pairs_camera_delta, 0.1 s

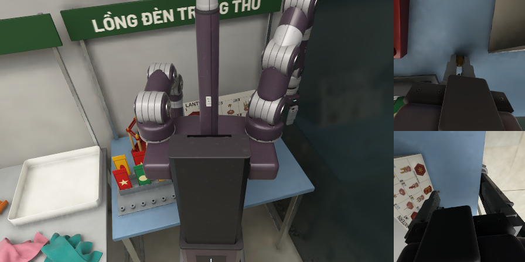R 368 -71 1155, 4 72 69, 34 64 -69, 94. L -84 148 1507, 4 73 68, 100 0 -6, 16. Base. Camera 1140, -5 -72 -69

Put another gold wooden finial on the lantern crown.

R: position x=+0 y=+0 z=+0 | L: position x=-2 y=-5 z=-5 rotation rx=+0.1 ry=+0.0 rz=-0.1 grip=-16 | base forward=+0 left=+0 turn_left=+0.0
